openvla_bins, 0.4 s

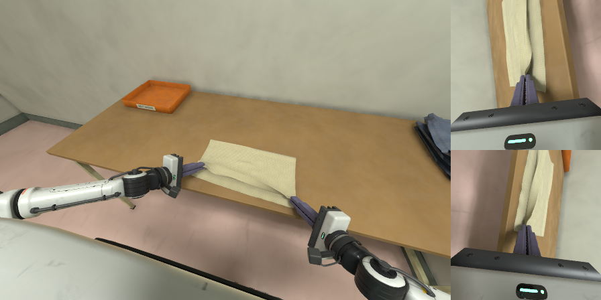R 245 180 529, -17 -26 95, 15 -96 -24, 2. L -103 66 631, 56 -12 82, -15 96 24, 3. Base. Head 15 48. Camera 1344, 0 -67 -74

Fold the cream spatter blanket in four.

127 133 130 128 128 128 7 128 133 131 128 128 128 0 128 128 128 128 128
